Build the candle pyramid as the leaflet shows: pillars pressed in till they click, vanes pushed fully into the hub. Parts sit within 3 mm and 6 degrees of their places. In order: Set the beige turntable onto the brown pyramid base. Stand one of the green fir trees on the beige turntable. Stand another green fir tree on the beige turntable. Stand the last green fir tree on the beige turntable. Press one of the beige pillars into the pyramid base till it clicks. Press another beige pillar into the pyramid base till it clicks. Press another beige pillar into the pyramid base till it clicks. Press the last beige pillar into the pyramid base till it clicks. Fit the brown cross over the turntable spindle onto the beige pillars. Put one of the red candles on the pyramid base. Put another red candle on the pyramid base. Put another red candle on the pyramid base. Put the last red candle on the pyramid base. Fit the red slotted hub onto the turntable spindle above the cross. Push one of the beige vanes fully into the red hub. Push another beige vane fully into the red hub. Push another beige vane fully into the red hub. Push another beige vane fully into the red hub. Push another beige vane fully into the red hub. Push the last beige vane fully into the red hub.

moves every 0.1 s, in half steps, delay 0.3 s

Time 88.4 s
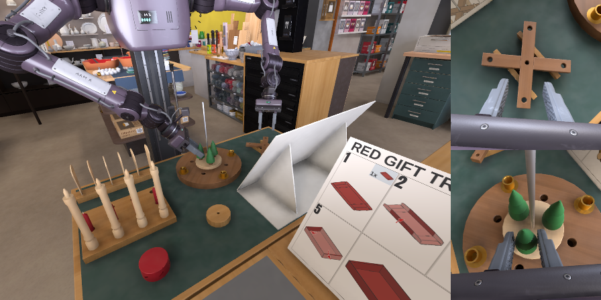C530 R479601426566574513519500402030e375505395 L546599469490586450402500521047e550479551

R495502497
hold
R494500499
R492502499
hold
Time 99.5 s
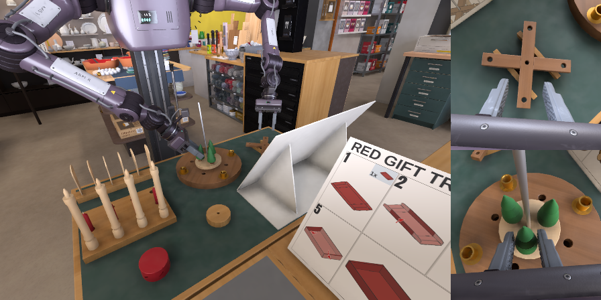C530 R479601425566574515522500403030e375505394 L546599469490586451402500521047e550479551

R493502505
R491502505
hold
R493502509
R493500509
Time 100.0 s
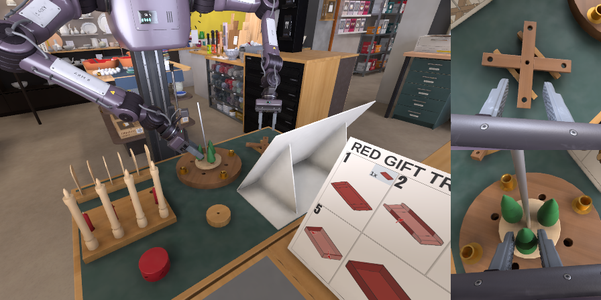C530 R478601425566574514522499402031e374505395 L546599469490586451402500521047e550479551

R493502509
R497500509
R499500506
R497502507
R499502506
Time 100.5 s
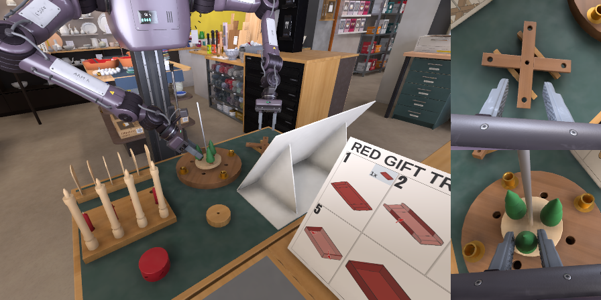C530 R477602426566574514522499402030e374505395 L546599469490586451402500521047e550479551

hold
R501500506
R501500508
R504500510
R504500510
R503500508
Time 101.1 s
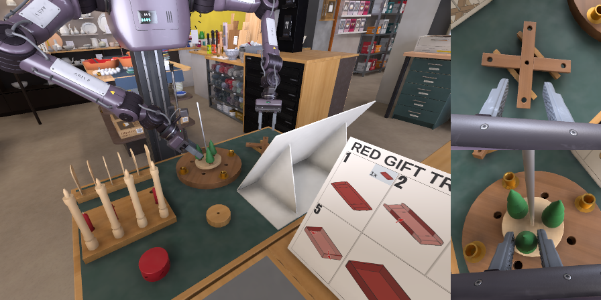C530 R478602426566574514522499402030e374505395 L546599469490586451402500521047e550479551

R505500503
R504500499
R504500499
R506500499
R506500497
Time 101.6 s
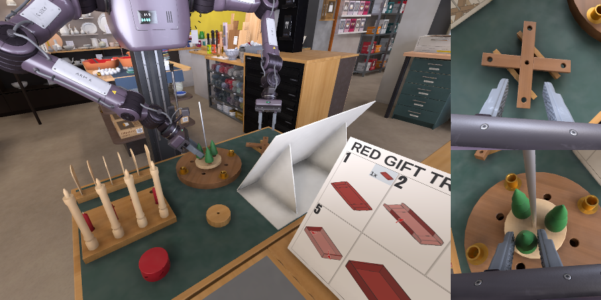C530 R478601427565574515522500403030e375505395 L546599469490586451402500521047e550479551

R503502495
R503500493
R505500493
R507500493
R507500491
